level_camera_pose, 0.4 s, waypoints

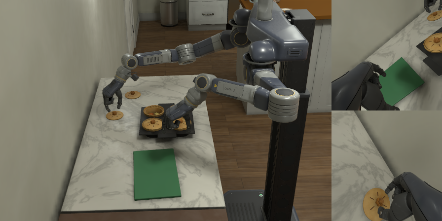R -283 976 1757, 1 100 0, -84 0 -54, 21, tips 15 22 124, 15 72 125, 7 43 74, -10 40 66, -21 39 60. L 12 869 1372, 0 100 0, 100 0 0, 55, tips 15 1 125, 15 -94 125, 6 -43 74, -10 -40 66, -21 -39 59. Base. Camera 1021, -2 49 87, 100 3 0
R429744689501600500416500446021t500500500i500500500m500500500r500500500l500500500 L503717593500600500600500500055t500500500i500500500m500500500r500500500l500500500 B500500500

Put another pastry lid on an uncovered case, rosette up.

R429749689500600500416500446021t500501500 Lt500500499m500500499
